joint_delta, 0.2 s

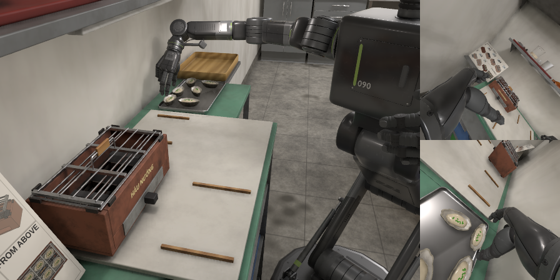R joints 116 108 -110 60 119 -77 -91, 234 -728 921, 10 -14 -98, 81 59 0, 88, tips 15 -4 125, 24 98 125, 7 98 125, -10 40 66, -22 39 59. L joints 41 30 14 120 78 -88 75, 445 199 1204, 8 -97 -23, -99 -10 7, 96, tips 15 12 123, 21 -106 124, 4 -106 125, -13 -107 122, -28 -104 102. Torso joints 288. Base. Camera 917 360 1397, -55 -68 -49, -77 63 -1

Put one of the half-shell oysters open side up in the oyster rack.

R511495445491527532476501t500500500m500500500r500500500l500500500 Lm500500500 B500500500
